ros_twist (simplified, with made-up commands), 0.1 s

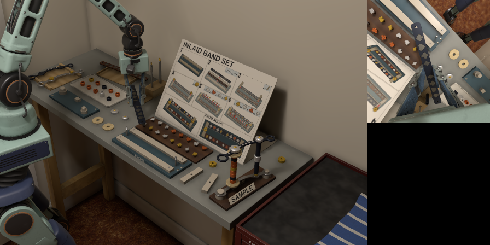R 463 28 100, 1 0 -100, -94 34 -1, 25. Base. Camera -276 -1412 1093, 45 69 -56, 84 -55 0

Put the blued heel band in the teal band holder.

twist: {linear: {x: -0.028, y: -0.242, z: -0.014}, angular: {x: -0.02, y: 0.03, z: 0.78}}
gripper: {position: 0.016}
cmd_vel: {linear: {x: 0.000, y: 0.000}, angular: {z: 0.00}}
